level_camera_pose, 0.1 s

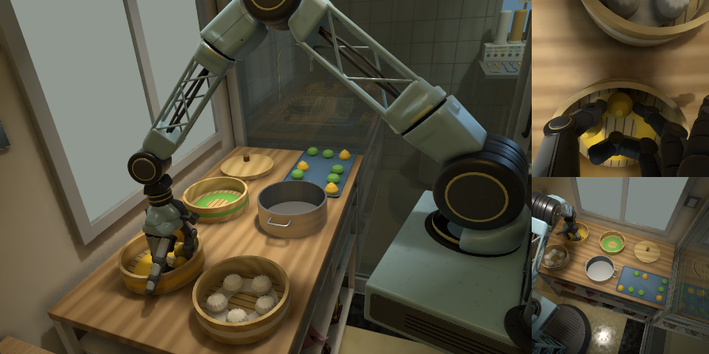R -281 612 766, 7 99 -8, -49 -4 -87, 42, tips 0 -35 178, 30 128 154, 0 30 179, -30 -25 119. Camera 654, -4 45 89, 100 8 0
R430653442507599492451496413042t500500500i500500500m500500500r500500500

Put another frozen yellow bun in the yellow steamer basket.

R430655442507599492451496413027t500507498m500496500
